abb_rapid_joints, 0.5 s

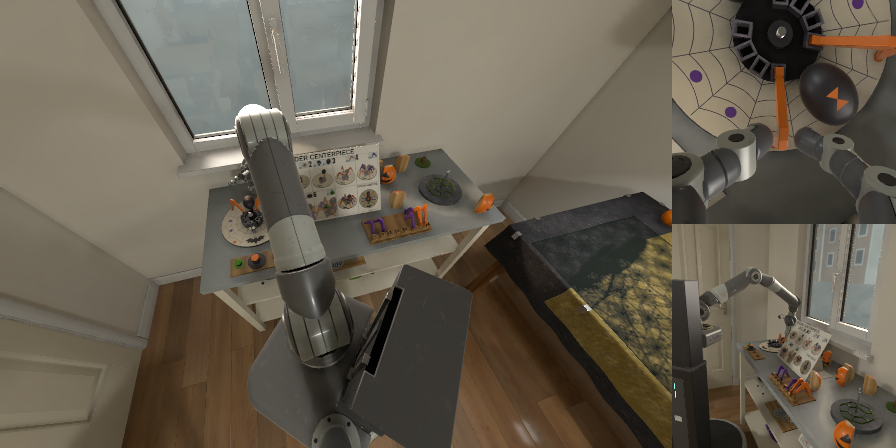R joints 44 52 5 70 -12 71 -66, 606 -397 113, 10 17 -98, 99 3 10, 16, tips 0 -21 176, 30 122 160, 0 18 178, -30 122 160. Torso joints 788. Base. Head -63 53. Camera -26 90 829, 27 -54 -80, -89 -45 0
MoveAbsJ [43.7,52.1,5.5,70.2,-11.7,70.7,-66.2], vmax, fine, tool0;
g_MoveTo 16.0;
Set_thumb [0.0,-20.9,175.8];
Set_index [30.3,121.6,159.8];
Set_middle [0.0,18.4,178.0];
Set_ring [-30.3,121.7,159.7];
Set_torso [787.9];
Set_base [0.0,0.0,0.0];
Set_head [-63.1,52.9];

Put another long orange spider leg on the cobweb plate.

MoveAbsJ [43.4,45.3,3.9,65.3,-16.4,85.3,-68.2], vmax, fine, tool0;
Set_thumb [0.0,-20.5,175.9];
Set_index [30.3,124.7,156.7];
Set_middle [0.0,18.5,177.7];
Set_ring [-30.3,124.9,156.6];
Set_base [-0.3,0.0,0.0];
